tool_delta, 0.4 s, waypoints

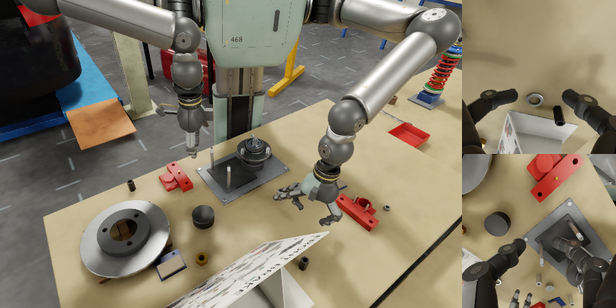R -99 517 601, 0 100 1, 5 -1 100, 32, tips 0 -26 145, 23 103 129, 0 24 147, -23 101 131. L 230 634 448, -6 99 -9, 75 -1 -66, 51, tips 0 37 135, 23 -102 129, 0 -32 131, -23 -103 129. Base. Camera 707, 1 67 74, 100 -1 0

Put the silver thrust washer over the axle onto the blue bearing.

R598470500501501521499t500500500i500499500m500501500r500502498 L429494536499496491494t500496496i500501500m500503499r500501500 B500500500
